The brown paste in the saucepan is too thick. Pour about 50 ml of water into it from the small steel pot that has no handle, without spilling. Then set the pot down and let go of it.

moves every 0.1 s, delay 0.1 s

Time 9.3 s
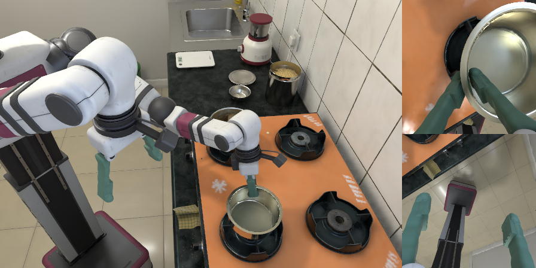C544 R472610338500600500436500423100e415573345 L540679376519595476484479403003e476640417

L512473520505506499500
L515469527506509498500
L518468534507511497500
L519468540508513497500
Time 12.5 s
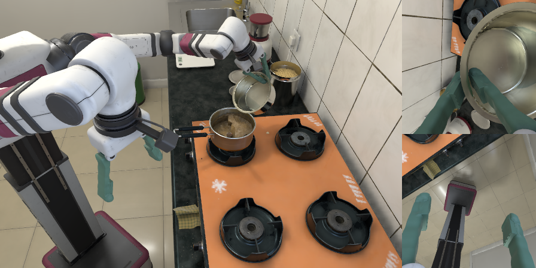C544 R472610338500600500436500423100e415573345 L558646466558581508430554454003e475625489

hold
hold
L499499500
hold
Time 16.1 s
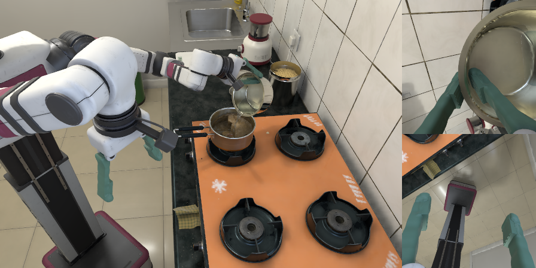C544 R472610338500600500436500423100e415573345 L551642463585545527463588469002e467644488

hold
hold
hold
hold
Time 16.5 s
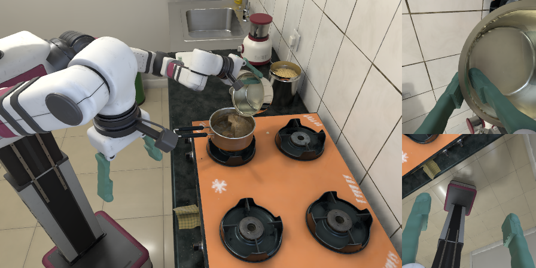C544 R472610338500600500436500423100e415573345 L551642463585545527463588469002e467644488

hold
hold
hold
hold
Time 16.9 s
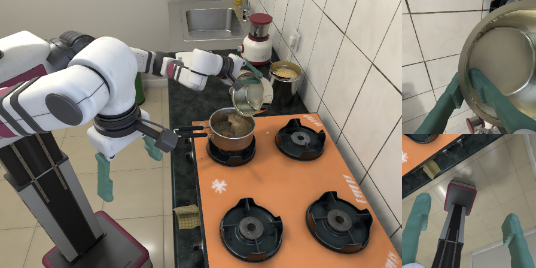C544 R472610338500600500436500423100e415573345 L551642463585545527463588469002e467644488

hold
hold
hold
hold
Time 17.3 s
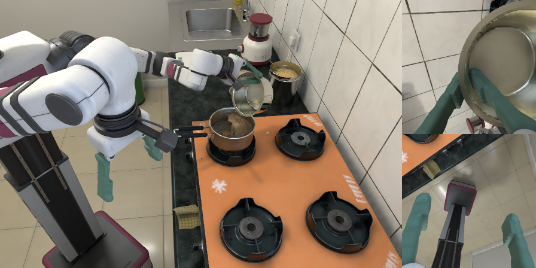C544 R472610338500600500436500423100e415573345 L551642463585545527463588469002e467644488

hold
hold
hold
hold
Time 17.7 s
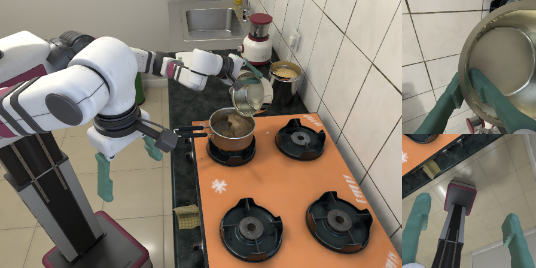C544 R472610338500600500436500423100e415573345 L551642463585545527463588469002e467644488

hold
hold
hold
hold
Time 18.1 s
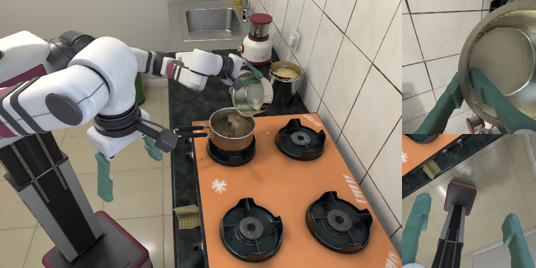C544 R472610338500600500436500423100e415573345 L551642463585545527463588469002e467644488

hold
hold
hold
hold
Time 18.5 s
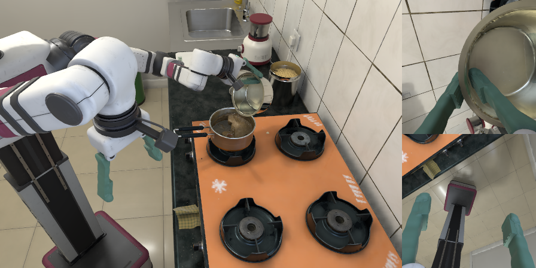C544 R472610338500600500436500423100e415573345 L551642463585545527463588469002e467644488

hold
hold
hold
hold
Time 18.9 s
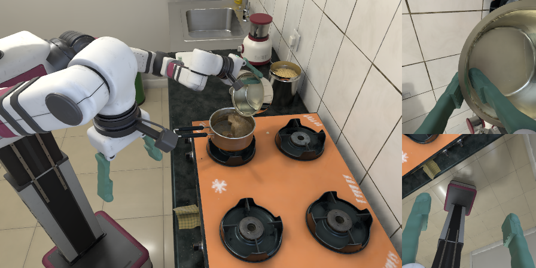C544 R472610338500600500436500423100e415573345 L551642463585545527463588469002e467644488

hold
hold
hold
hold
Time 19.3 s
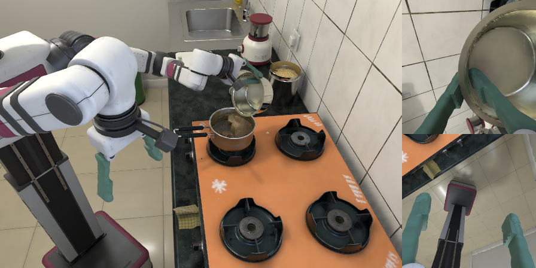C544 R472610338500600500436500423100e415573345 L551642463585545527463588469002e467644488

hold
hold
hold
L499500500500500501500
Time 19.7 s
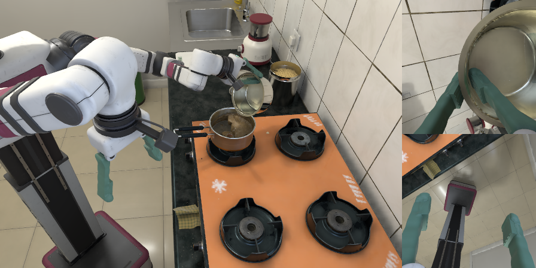C544 R472610338500600500436500423100e415573345 L551642463585545527463588469002e467644488

L500500501499500503500
L503500502496500506500
L504500502494501509500
L505502503493501512500
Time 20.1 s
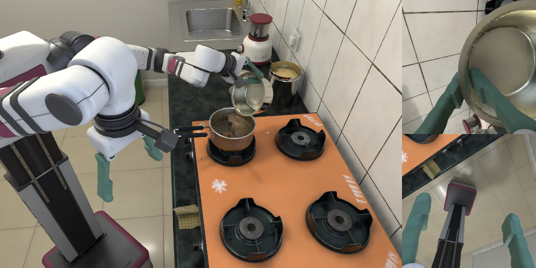C544 R472610338500600500436500423100e415573345 L552643463582552525457584466002e468641489

L507503505492501514500
L507503505491501515500
L506503504491501516500
L507503500490501516500
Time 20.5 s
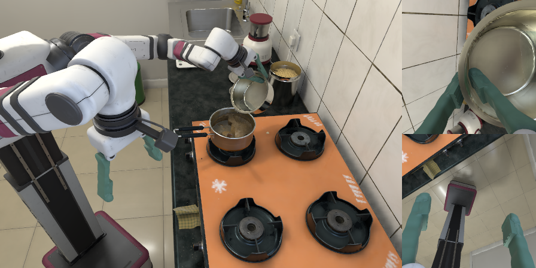C544 R472610338500600500436500423100e415573345 L556645466568571516440567457002e471629492

L508502493490500515500
L511499477491499514500
L513496460491497514500
L510498448492493512500
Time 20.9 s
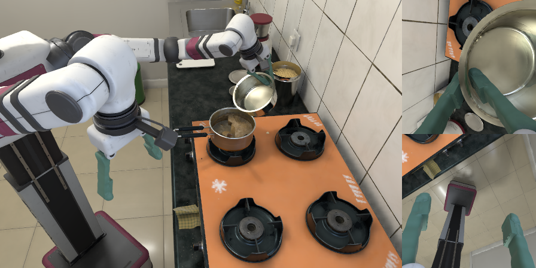C544 R472609339500600500436500423100e415573345 L560645460549587504427544448002e480627480

L505500443494489510500
R498500499 L499502443494486508500
L494505445493485507500
L491508448493485506500
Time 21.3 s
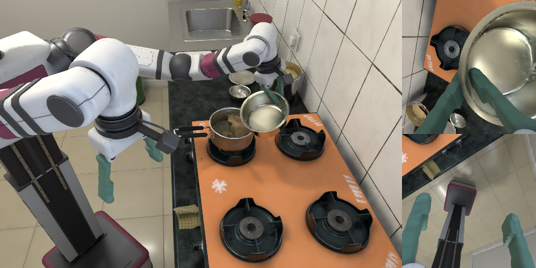C544 R472610337500600500436500423100e415574345 L562647435535594501431527432002e489624449

R498499502 L489511449492485506500
L487514449491485506500
L486517449491485505500
L484519451491485505500
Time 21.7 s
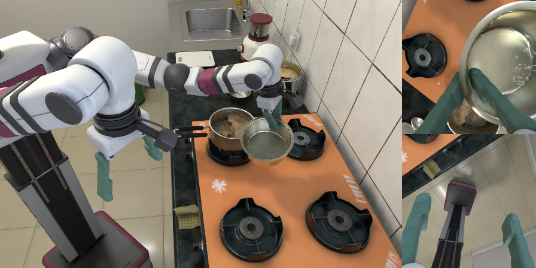C544 R471610338500600500436500423100e415574345 L558652415527596498445514417002e487621430

L482521453491485505500
L481524455490486505500
L480527458490487504500
L480531461490487503500
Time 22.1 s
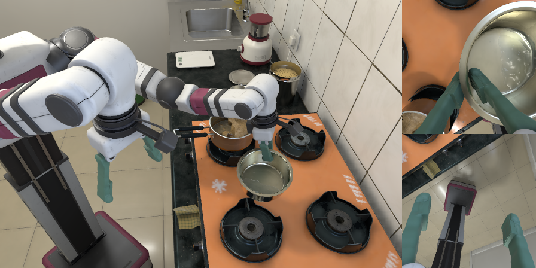C544 R472610338500600500436500423100e415574345 L549663391521597490468497405002e483625420

L480534465490488502500
L482534472490491502500
L485534479491493502500
L491529489494496502500
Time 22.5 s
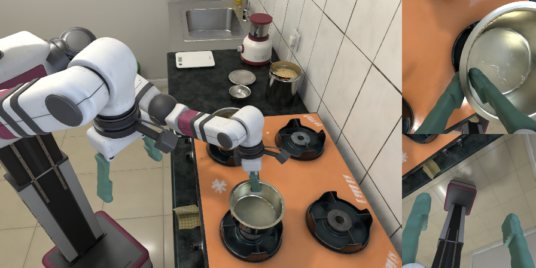C544 R472610338499600500436500423100e415574345 L541679377520596480485482403002e477637416

L496523497497499501500
L499515500
L500509500
L500504500
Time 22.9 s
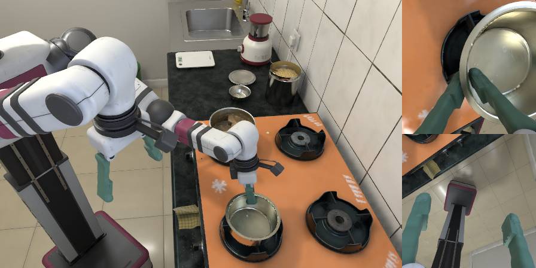C544 R472610338500600500436500423100e415574345 L539688375519595477488479403002e474641416

L499500500499500500500
hold
hold
hold
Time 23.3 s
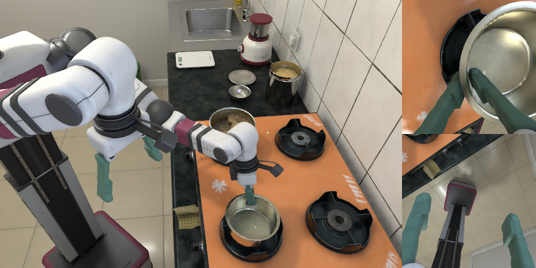C544 R471610338500600500436500423100e415574345 L539689375519595476488478403002e474642416

hold
L500499500
L501499500
hold
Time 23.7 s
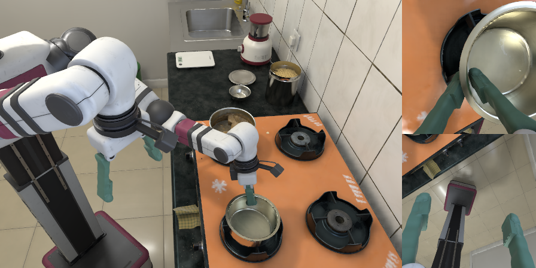C544 R472610338500600500436500423100e415574345 L539689375519595476488478403002e474641416

hold
hold
hold
hold
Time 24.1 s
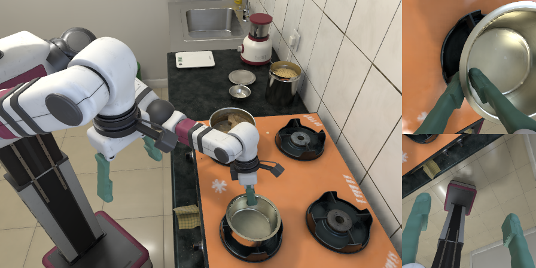C544 R472610338500600500436500423100e415574345 L539689375519595476488478403002e474641416

L499500500500500500530
hold
hold
hold
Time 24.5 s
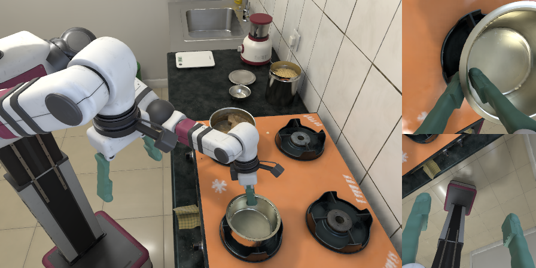C544 R471610338500600500436500423100e415574345 L539689375519595476488478403006e474641416

hold
hold
hold
hold
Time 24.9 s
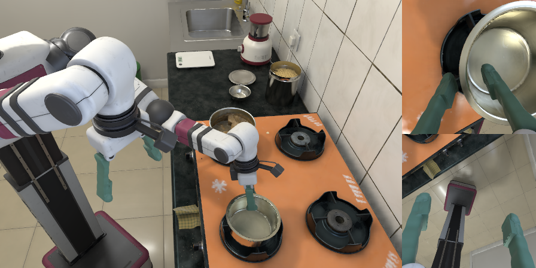C544 R471610338500600500436500423100e415574345 L539689375519595476488478403036e474641416

L500499500
L499497501
L498493502
L497487504
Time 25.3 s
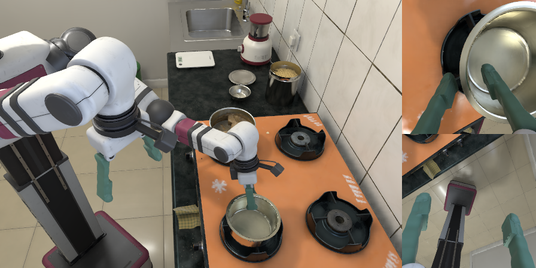C544 R471610338500600500436500423100e415574345 L539688375519595476488478403036e474641416

L496480505500500500540
L493473508498500498540
L489468510497500495540
L483470513496500493540
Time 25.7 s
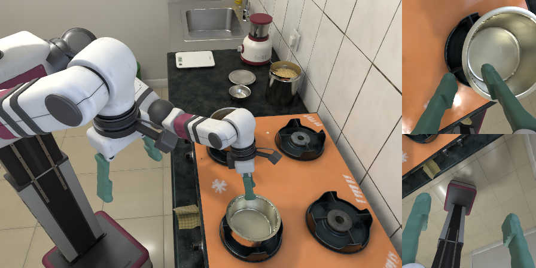C544 R471610338500600500436500423100e415574345 L537678378522594474487477404036e474644420

L477474515494500491540
L476481515495501492540
L479487512497501494540
L485492508498500497540
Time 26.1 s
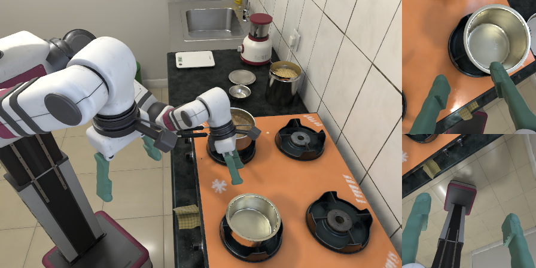C544 R471610338500600500436500423100e415574345 L527668384533589468483472406063e470655431

R501500499 L491496504499500500533
L496498501
hold
L500500500
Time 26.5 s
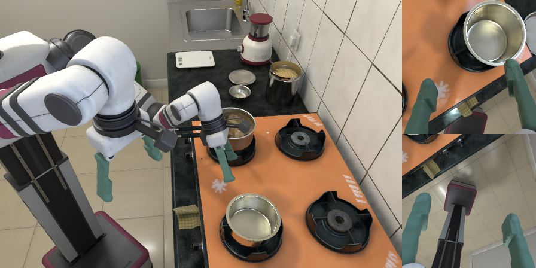C544 R471610338500600500436500423100e415574345 L524666386535588466483471406099e468658434

hold
hold
hold
hold
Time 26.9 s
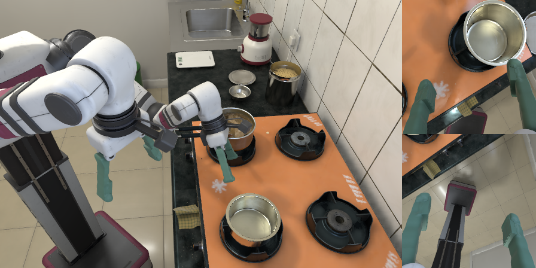C544 R471610338500600500436500423100e415574345 L524666386534588466483471406100e469658434

hold
hold
hold
hold
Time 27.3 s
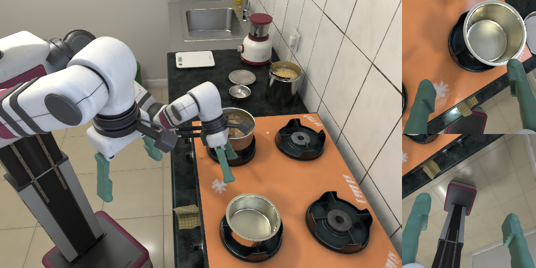C544 R471610338500600500436500423100e415574345 L524666386534588466483471406100e469658434

hold
hold
hold
hold
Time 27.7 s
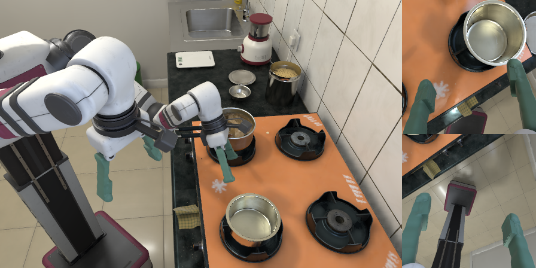C544 R471610338500600500436500423100e415574345 L524666386534588466483471406100e469658434

hold
hold
hold
hold
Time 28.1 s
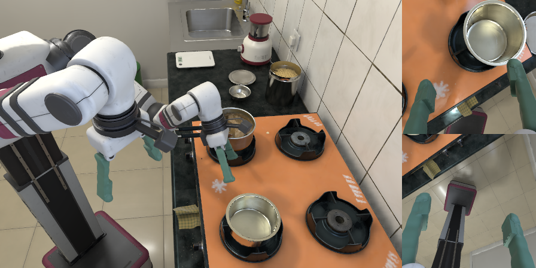C544 R471610338500600500436500423100e415574345 L524666386534588466483471406100e469658434

hold
hold
hold
hold
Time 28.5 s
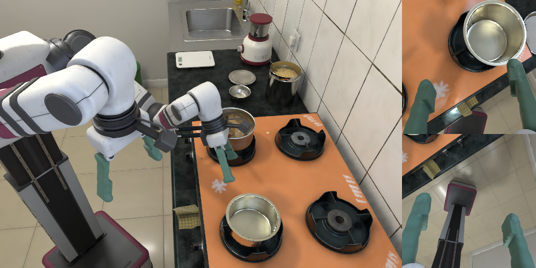C544 R471610338500600500436500423100e415574345 L524666386534588466483471406100e469658434

hold
hold
hold
hold
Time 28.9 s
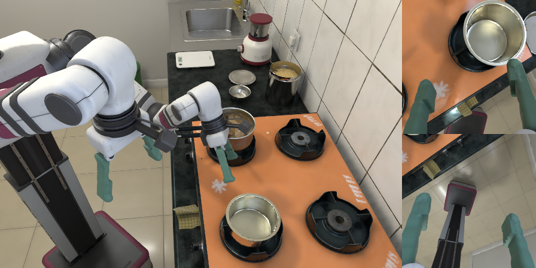C544 R471610338500600500436500423100e415574345 L524666386534588466483471406100e469658434

hold
hold
hold
hold
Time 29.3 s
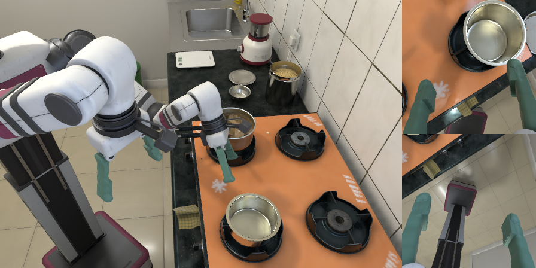C544 R471610338500600500436500423100e415574345 L524666386534588466483471406100e469658434

done
